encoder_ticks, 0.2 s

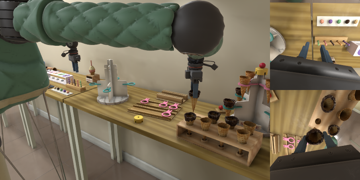R joints 82 71 -97 105 -97 76 83, 704 -491 192, 0 0 -100, -74 -67 0, 54. L joints 101 80 -122 123 -100 71 -141, 571 468 184, 0 0 -100, 9 100 0, 39. Torso joints 858. Base. Camera -132 -1004 555, 63 71 -33, 74 -67 -4
2981,2855,944,3248,945,2918,2997,54,3198,2953,659,3442,906,2857,442,39,858,0,0,2048

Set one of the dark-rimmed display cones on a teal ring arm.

2998,2814,944,3272,946,2936,3017,51,3199,2953,660,3442,907,2859,441,39,856,0,0,2048
